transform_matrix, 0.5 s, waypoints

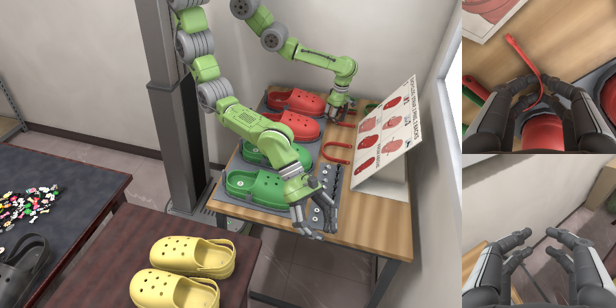R 580 -585 202, 63 -48 -61, -65 -76 -8, 21, tips 18 -19 147, 18 19 147, -18 19 147, -18 -19 147. L 549 176 12, 0 0 -100, -61 -80 0, 0, tips 19 8 145, 18 -7 146, -18 -8 146, -18 8 146. Base. Camera 557 -1125 898, -27 70 -66, 94 34 -3
right matrix: 0.426 -0.651 0.628 0.580 -0.446 -0.755 -0.480 -0.585 0.787 -0.076 -0.612 0.202; gripper: 0.021; thumb: 0.018 -0.019 0.147; index: 0.018 0.019 0.147; middle: -0.018 0.019 0.147; ring: -0.018 -0.019 0.147
left matrix: 0.795 -0.606 -0.003 0.549 -0.606 -0.795 -0.002 0.176 -0.001 0.003 -1.000 0.012; gripper: 0.000; thumb: 0.019 0.008 0.145; index: 0.018 -0.007 0.146; middle: -0.018 -0.008 0.146; ring: -0.018 0.008 0.146
base: 0.000 0.000 0.000

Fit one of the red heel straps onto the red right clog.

right matrix: 0.426 -0.651 0.628 0.580 -0.446 -0.755 -0.480 -0.585 0.787 -0.076 -0.612 0.203; gripper: 0.022; thumb: 0.018 -0.018 0.146; index: 0.018 0.019 0.146; middle: -0.018 0.019 0.146; ring: -0.018 -0.019 0.146
left matrix: 0.797 -0.604 -0.007 0.546 -0.604 -0.797 0.002 0.170 -0.007 0.003 -1.000 0.047; thumb: 0.018 -0.011 0.135; index: 0.018 0.021 0.128; middle: -0.018 0.023 0.127; ring: -0.018 -0.022 0.127
